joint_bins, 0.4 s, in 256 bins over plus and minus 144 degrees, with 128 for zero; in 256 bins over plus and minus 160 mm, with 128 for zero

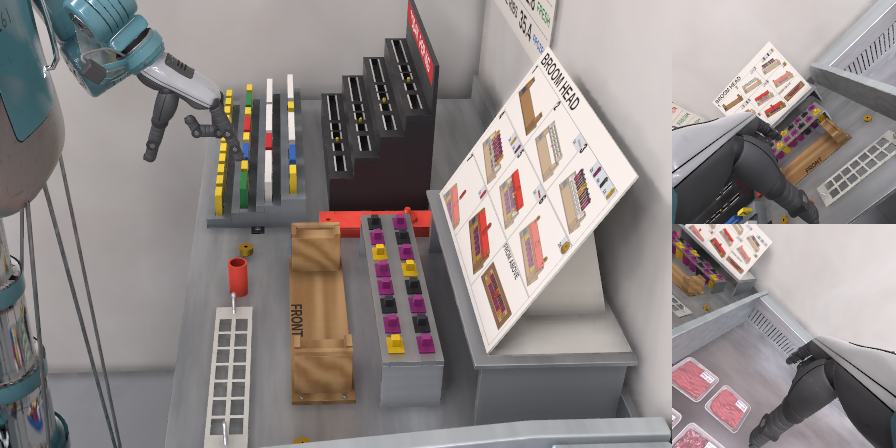R joints -38 45 78 89 80 -88 -44, 167 -673 367, 0 0 -100, 100 0 0, 72, tips 15 -12 123, 16 105 124, 6 44 75. L joints 30 -7 -62 113 -11 -115 57, 341 -63 326, 0 0 -100, -100 0 0, 72, tips 15 12 123, 16 -105 124, 6 -44 75. Torso joints 537. Base. Camera 461 -1185 899, 5 85 -52, 100 -5 2

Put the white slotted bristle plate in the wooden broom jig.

129 123 121 138 128 130 129 116 128 142 129 128 115 129 128 128 128 128 140 131 133 137 136 125 114 128 114 129 128 142 128 128 128 128 128 128 128 128
